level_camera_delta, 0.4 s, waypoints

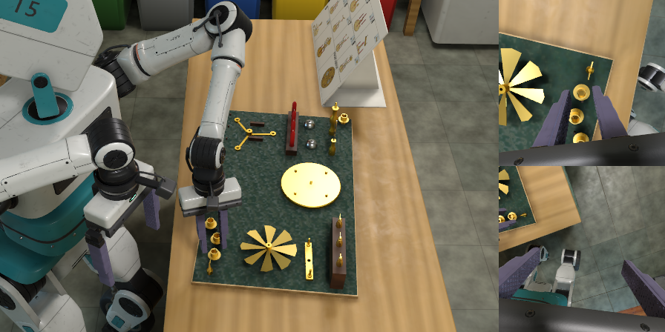R -187 940 696, 0 100 0, -47 0 -88, 128. L -55 1208 913, 4 99 -14, -96 0 -29, 34. Base. Camera 2137, 2 72 69, 100 -2 0

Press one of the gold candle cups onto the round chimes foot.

R500500500 L501518499500500500500 B500500500
